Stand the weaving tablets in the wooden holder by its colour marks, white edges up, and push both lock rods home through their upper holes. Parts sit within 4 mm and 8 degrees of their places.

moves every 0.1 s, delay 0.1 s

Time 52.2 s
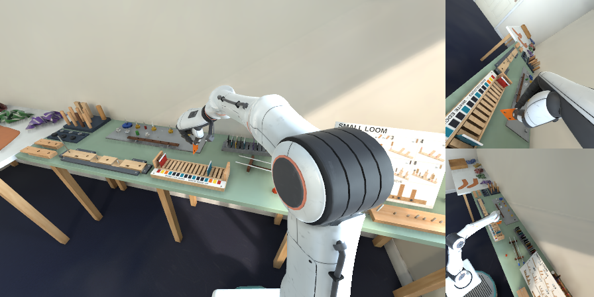C538 R460623413499594535404489527000t521557676i523576678m509564590r486560579l469559572e527544290

R449499492502501501500
R453501493502501501500
R462506494502500500500
R476516496
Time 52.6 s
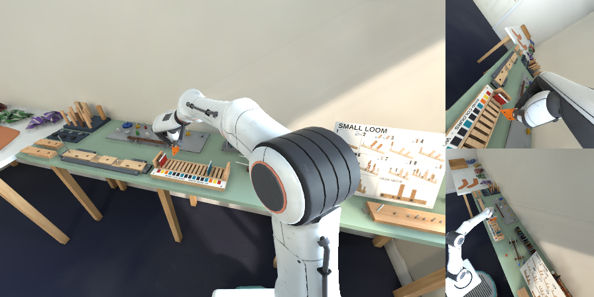C538 R439624410500593537405489528000t521557676i523576678m509564590r486560579l469559572e520546292

R489526497501500501500
R498529499
R500525499
R501516500
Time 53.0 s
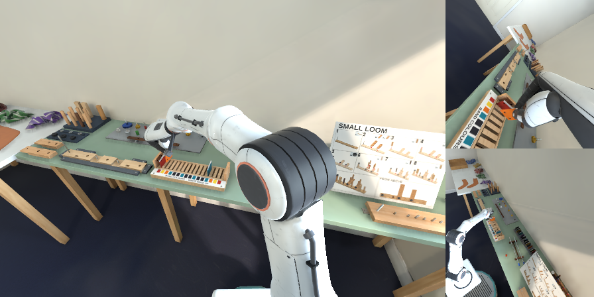C538 R434635409500593538405488528000t521557676i523576678m509564590r486560579l469559572e518547295

R501506499
hold
hold
hold
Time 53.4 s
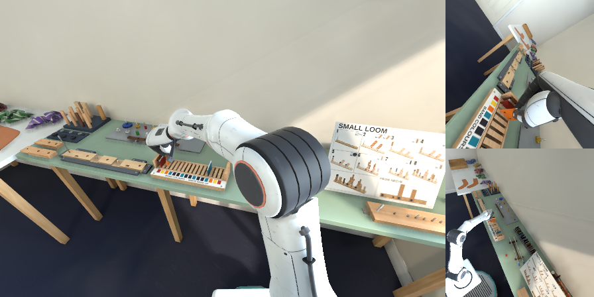C538 R434638409499593538405488528000t521557676i523576678m509564590r486560579l469559572e518547295

hold
R502499500
hold
R502498499
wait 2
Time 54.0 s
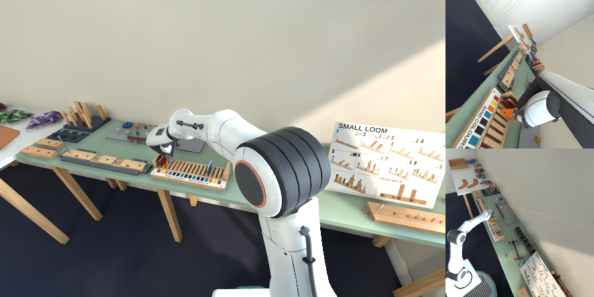C538 R434638409499593538405488528000t521557676i523576678m509564590r486560579l469559572e518547295

hold
R501504501500501501500
R502508502500502501500
R502509502500502501500
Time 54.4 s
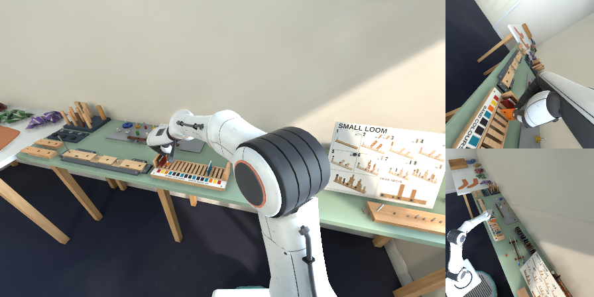C538 R434640409499593537405487529000t521557676i523576678m509564590r486560579l469559572e517548296

R501507501
R501507501501500500500
R502507502t503509497i501492497m500500499r499501500
R501507499
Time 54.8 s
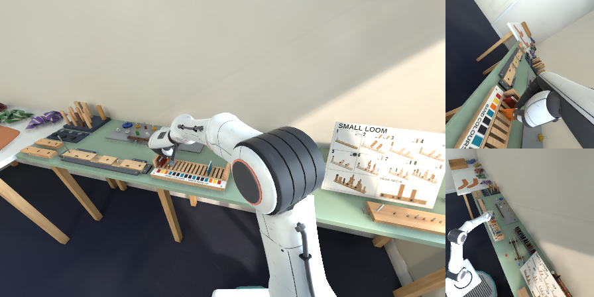C538 R434643411499592538405487530000t521557676i523576678m509564590r486560580l469559572e517549297

R500507495
R499507492
R499507491
R500504494
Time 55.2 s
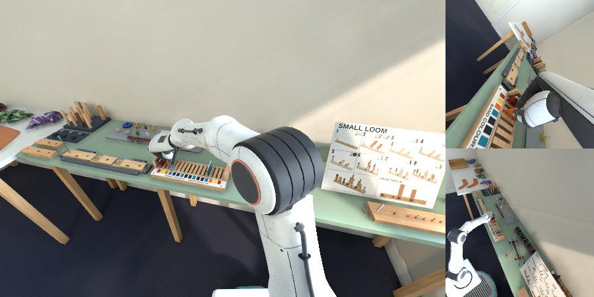C538 R434647408499592538405487530000t522557676i523576678m509564589r485561580l469559572e517548296

hold
R501499499
hold
Rt502507498i501494498
Rt500502499i500498499
Rt500499500i500501500
Rt500499500i500501500
Rt501498500i500502500
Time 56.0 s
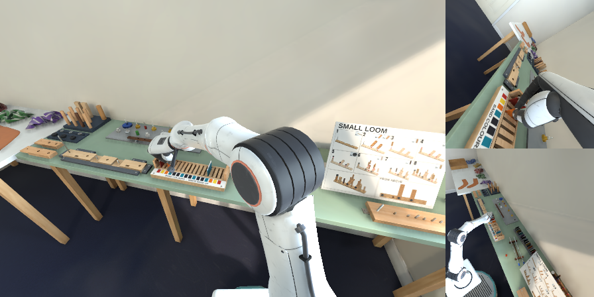C538 R434647407499592538405487530000t521555676i523578678m509564589r485561580l469559572e517548296

Rt501498500i500502500
hold
Rt500498500m500500502r500499501l500499501
Ri499502500m500498507r500499502l501497504
Rt499498500m500499505r500497509l502496506
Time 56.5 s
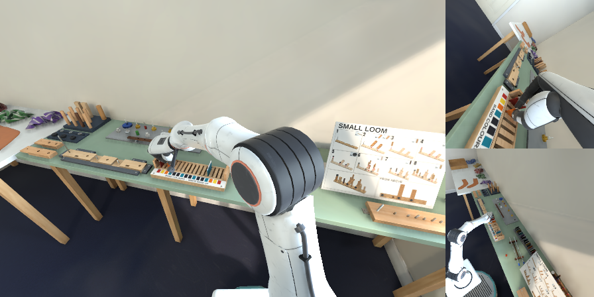C538 R434647407499592538405487530000t522553676i523580678m509563592r486560581l469558574e517548296

Rm500499509r500498506l501498507
Rr500499504
R500497499m499501506r500500503l500500503
R500488499m499500503l501500502
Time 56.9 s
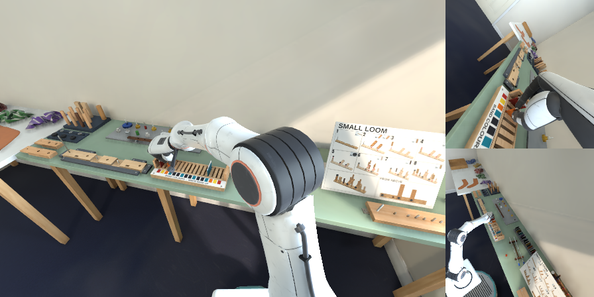C538 R434647407499592538405487530000t521552676i523581678m509562601r486558588l469556581e517548296

R502479500m500500503r500500503l501500502
R507475502m500500503r500500503l501500503
R513478506501500500500m500500503r500500503
R525485513503499499500r500500503
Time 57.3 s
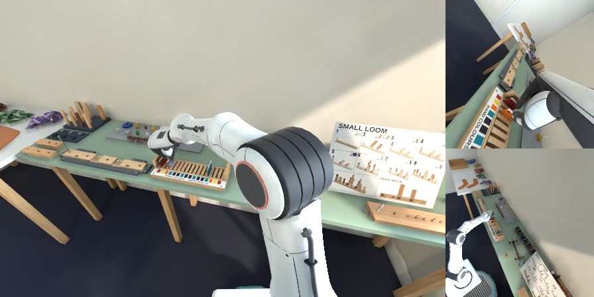C538 R436638409499592539405487530000t521552676i523581678m509562604r486558592l470556584e519547294

R536494520504499499500r500499502
R543500523505499499500
R545500525506499499500
R545500525506499498500
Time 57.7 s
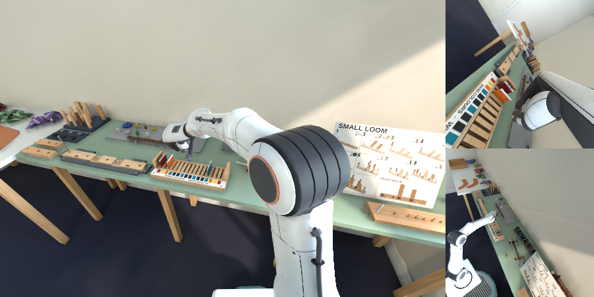C538 R453637419499589546405486527000t521552676i523581678m509562605r486557594l470556584e524546295

R546500525505499498500
R545500524505499498500
R546500525506499498500
R546500525506499498500
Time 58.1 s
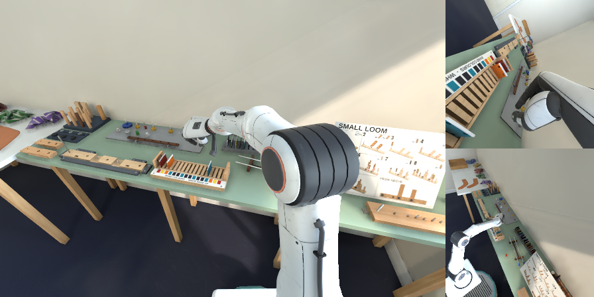C538 R473637431501585553404486523000t521552676i523581678m509562605r486557594l470556584e528547299

R546499525505499498500
R545499525505500498500
R545501525506500499500
R543502523506499499500
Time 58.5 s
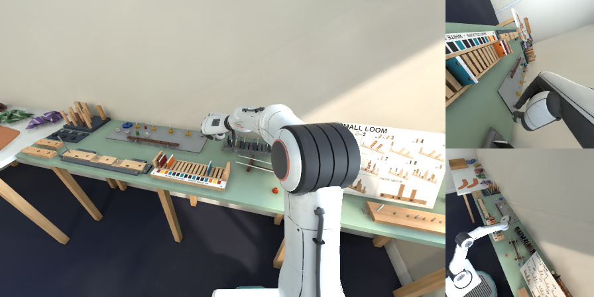C538 R493637443501580560403486521000t521552676i523581678m509562605r486557594l470556584e534550305

R538504521505499498500
R526508514
R513512507502500499500
R505509501
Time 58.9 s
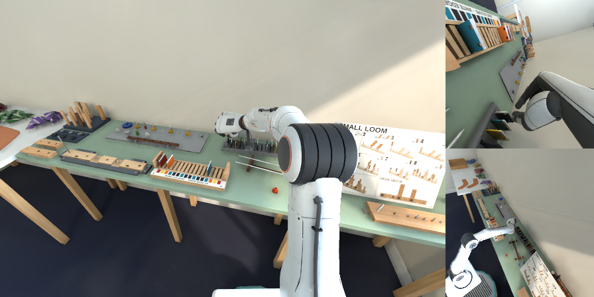C538 R505641450502577564403487519000t521552676i523581678m509562605r486557594l470556584e537553310

hold
hold
hold
hold
hold
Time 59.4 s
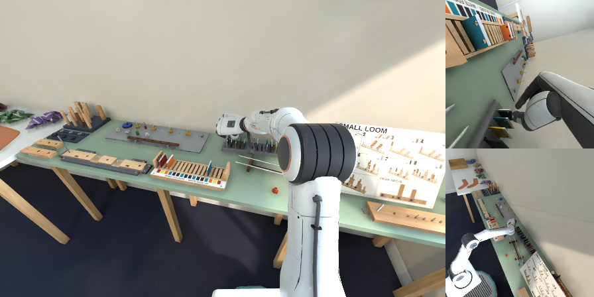C538 R505641450502577564403487519000t521552676i523581678m509562605r486557594l470556584e537553310

R500499499
R499499499
hold
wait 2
R500502499
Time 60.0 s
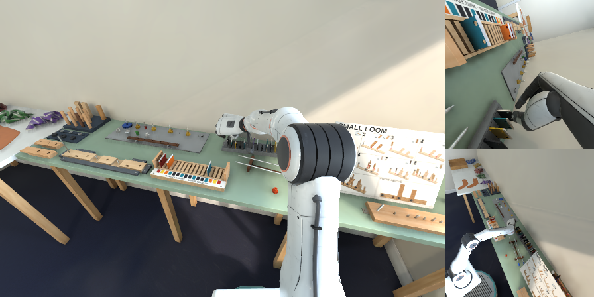C538 R505642450502577564403487519000t521552676i523581678m509562605r486557594l470556584e537553310

R500506499
R500509499
R500509499
R500509499
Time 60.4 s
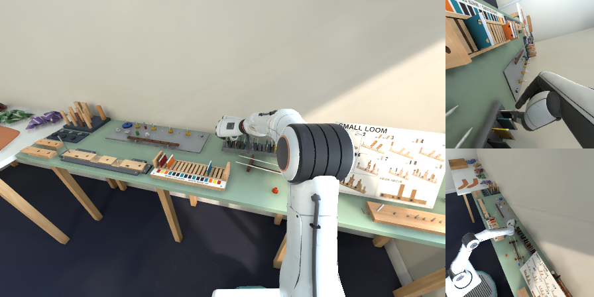C538 R504645450502577564403487519000t521552676i523581678m509562605r486557594l470556584e537554311

R501508499
R501504499
hold
Rt500498501
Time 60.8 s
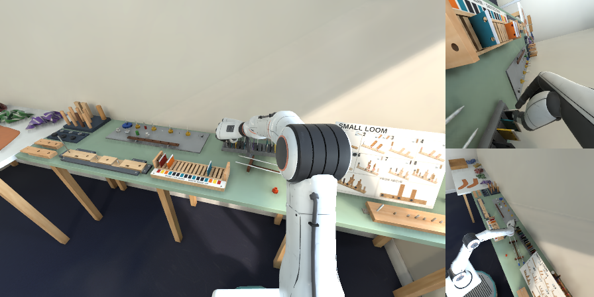C538 R504648450502577564403487519000t521553676i523581678m509562605r486557594l470556584e537555312

hold
Rt500500501i500499501
Rt500504500i500497500
Ri500495500
Rt501505500i501494500
R500498501t500499500
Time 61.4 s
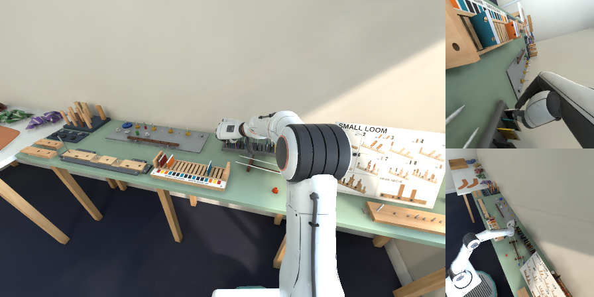C538 R504648450502577564403487519000t521556677i523578679m509562605r486557594l470556584e537555312

R501493506t500502499i500498499
R503488513t501506497i501495497m500500497r500501497l500500498
R504485518t501511496i501493496m500499495r500500496l501500496
R505487520t501510497i501492497r500500496l501501496
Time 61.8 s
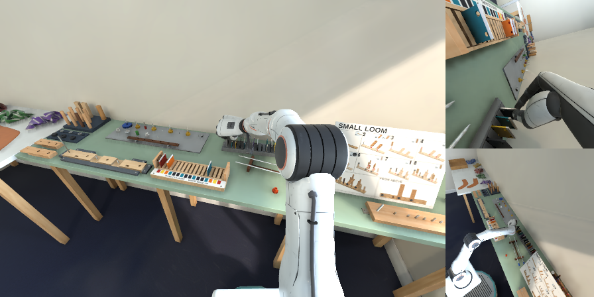C538 R505644455502577564403487519000t521557676i523577678m509562603r486557591l470556582e537557315

R505490521t501508498m500500495r500500496l501501496
R505493523m500500496r500500496l501501496
R505497524i501491497m500500496r500501496
R506499523m500500496r500501496l500501497
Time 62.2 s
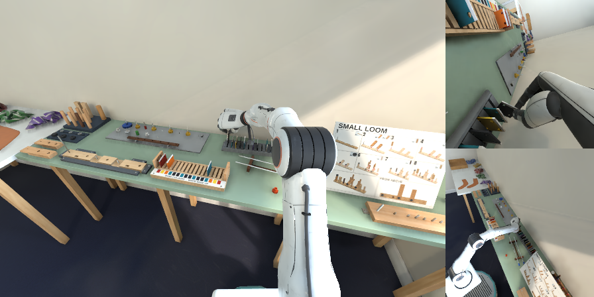C538 R507641465502577564403487519000t521557676i523576678m509562597r486557586l470557578e538563322

R505496519m500500496r500501496l500501497
R503489515m500500496r500501496l500501497
R501476506m500500496r499501497l500501497
R499465497501500501500
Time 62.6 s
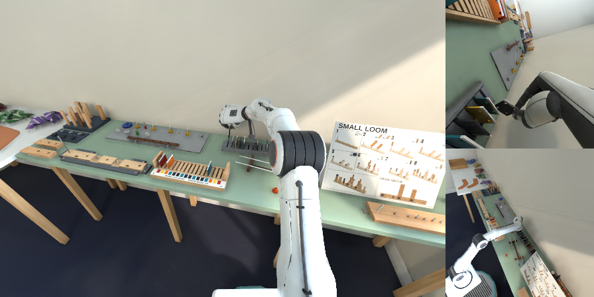C538 R509637471502577564403487519000t521557676i523576678m509562592r486558582l469558574e539567326

R495461490t501509497m500501497r499502498l500501498
R490468485499500500500
R479480478497501500500
R470490472496501501500m500501499r500502499
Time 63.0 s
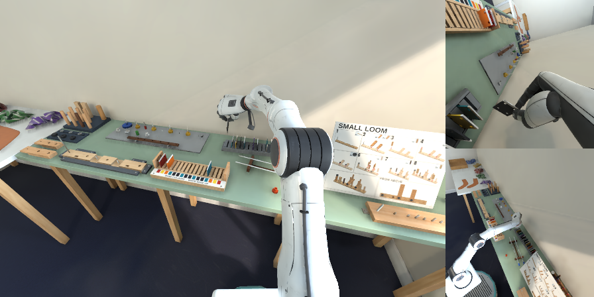C538 R504624465502578563403486520000t521557676i523576678m509563590r485560580l469559572e537561320

R462496466495501501500
R460497464494501501500
R458498463494501501500
R459498464494500501500
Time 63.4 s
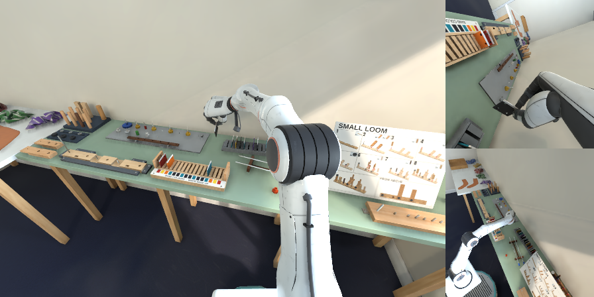C538 R486623450502583556403487522000t521557676i523576678m509564589r486561579l469559572e531553309

R460498464493500502500
R460498464493501502500
R460499464494501502500
R459498463494500501500
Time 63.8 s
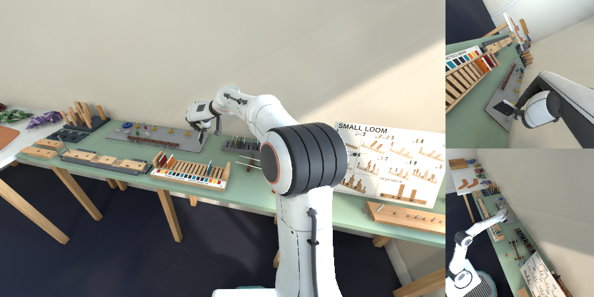C538 R468623434500588548404487525000t521557676i523576678m509564589r486561579l469559572e527548301

R460498464494500501500
R461499465494501502500
R466502469494501502500
R472507475495500501500
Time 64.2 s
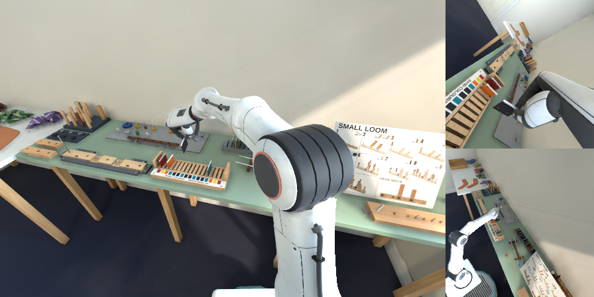C538 R451624420500591541405488528000t521557676i523576678m509564589r486561579l469559572e524546295

R483518484
R493527492499500501500
R499529497
R501524499
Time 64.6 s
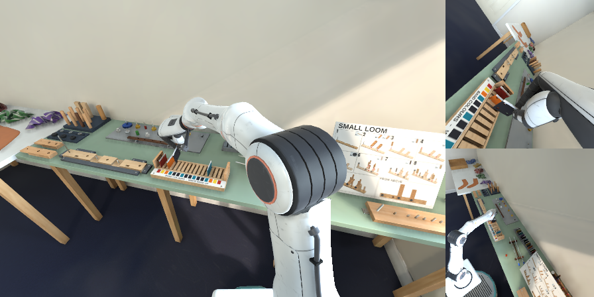C538 R446634415499592538405488528000t521557676i523576678m509564589r486561579l469559572e521547296

R502514499
hold
R501498499t502508497
hold
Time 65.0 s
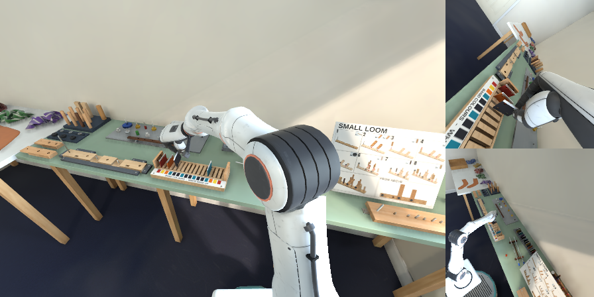C538 R446638415499592538405487528000t521557676i523576678m509564589r486561579l469559572e521547297

R501499499
R501502498500501501500
R500505498500502501500
R500506498500502501500
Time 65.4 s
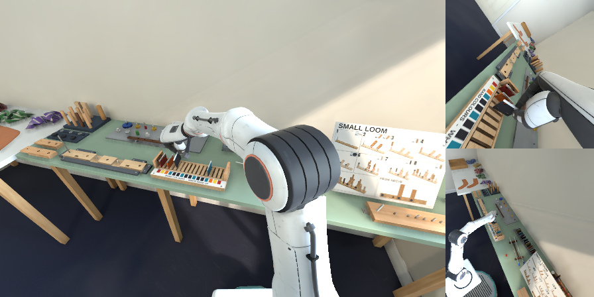C538 R446639415499593538405487529000t521557676i523576678m509564589r486561579l469559572e521547297

R500505498501502501500
R501505498
R501506498
R500507496
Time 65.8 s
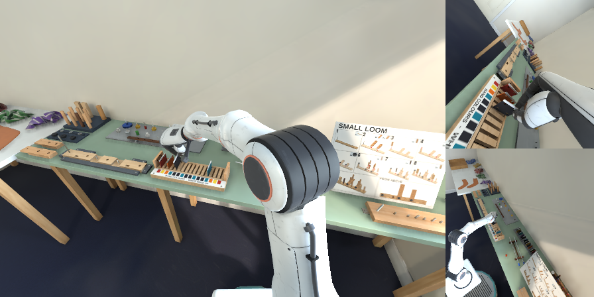C538 R446642414499592539406486531000t521557676i523576678m509564589r486561579l469559572e521547297

R499507495
R501507498
R502508503
R503508506
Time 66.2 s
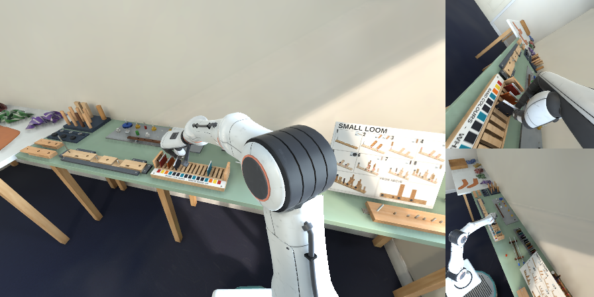C538 R445646414499592539406486531000t521557676i523576678m509564589r486561579l469559572e520548298

R502507506
R502504503
hold
hold
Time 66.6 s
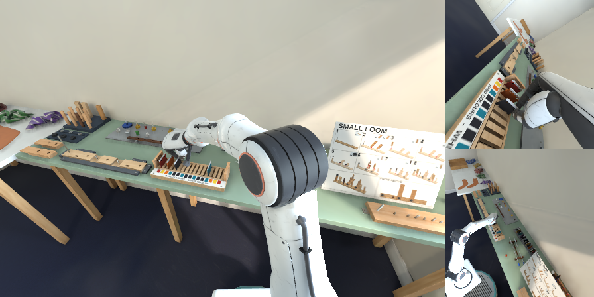C538 R446648416499592539406486531000t521557676i523576678m509564589r486561579l469559572e520549300

Rt502504499i501496499
Rt500501500i500499500
Rt500499500i500501500
Rt500498500i500501500
Rt500498500i500502500
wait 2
Ri499502500m500500503r500499502l500499502
Rt500498500i499503500m500498509r500500505l501496504
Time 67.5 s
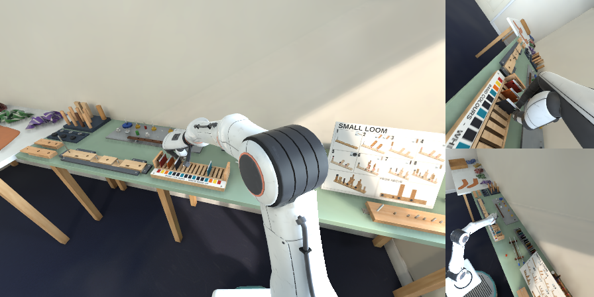C538 R446648416499592539406486531000t520554676i523579678m509564589r486561579l469559572e520549300

Rt501498500m500499506r500499507l501497507
Rm500499509r500495507l501499505
Rt501499501m500499507r500496506l501500503
R501493500m500499507r500498505l500501504
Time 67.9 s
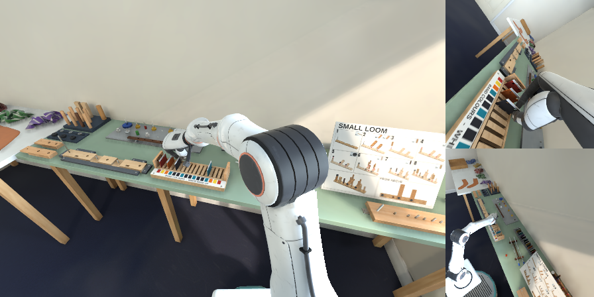C538 R446648416499592539406486531000t521552676i523581678m509562599r486558588l469556579e520549300

R501483500m500500503r500500503l500501504
R503475499m500500503r500500503l500500502
R507472500r500500503l501500502
R517477502501500500500
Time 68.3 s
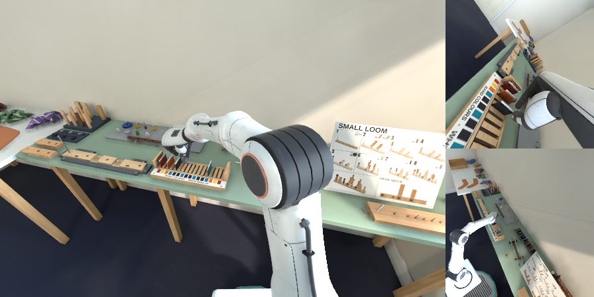C538 R447641416499592539406486531000t521552677i523581678m509562605r486557592l469557582e521547297

R530488505502500500500l501499502
R541495507503499499500
R549499509503499499500
R551499509504499499500
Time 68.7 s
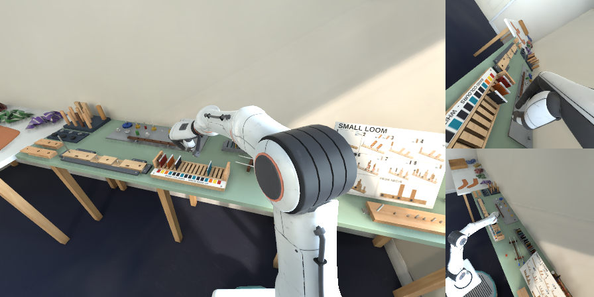C538 R460636419499591542406485529000t521552677i523581678m509562606r486557594l470556584e527545294

R552500509504499498500
R552500509504499498500
R552500510503499498500
R552501509503499498500
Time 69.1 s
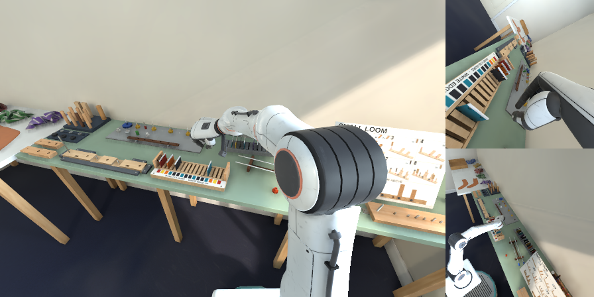C538 R483636424499588548405485526000t521552677i523581678m509562606r486557594l470556584e533544293

R552500509504500498500
R552500509504500498500
R551500510503499498500
R551500510503499498500
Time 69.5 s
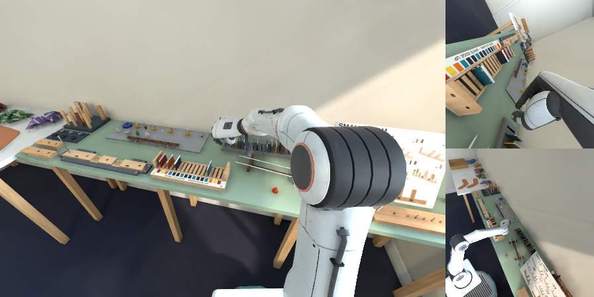C538 R505636429500585553404485524000t521552677i523581678m509562606r486557594l470556584e538545295

R552500509504499498500
R551500509504499499500
R552500510504500498500
R552500510504500498500
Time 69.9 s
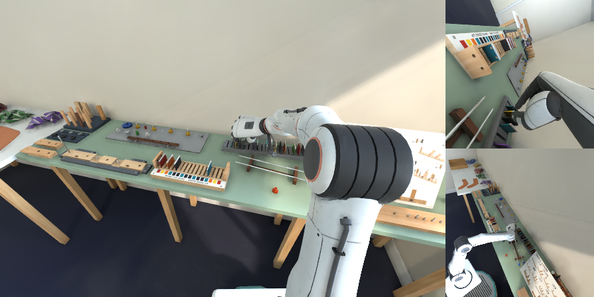C538 R528636433500581558403485521000t521552677i523581678m509562606r486557594l470556584e545547299

R551500509504499498500
R549501509503499498500
R544503508503500499500
R534508506503500499500
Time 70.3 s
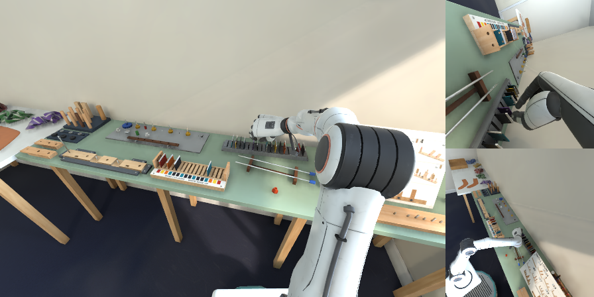C538 R550637438501578563403486519000t521552677i523581678m509562606r486557594l470556584e552551304

R520513503
R508512501
hold
hold
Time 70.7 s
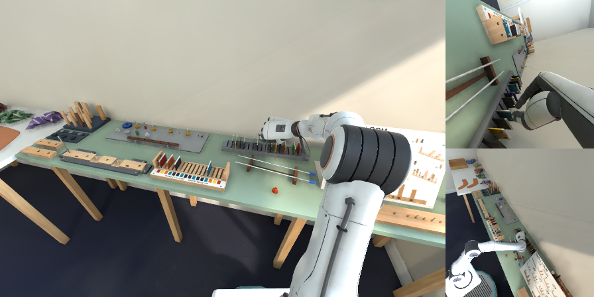C538 R558642439501577564403486518000t521552677i523581678m509562606r486557594l470556584e555553307

R499499499
hold
hold
hold
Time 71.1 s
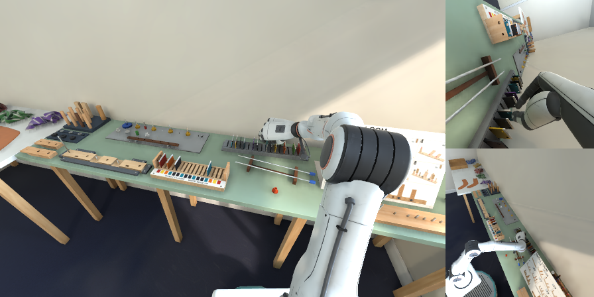C538 R557642439502577564403486519000t521552677i523581678m509562606r486557594l470556584e555553307

hold
hold
hold
hold
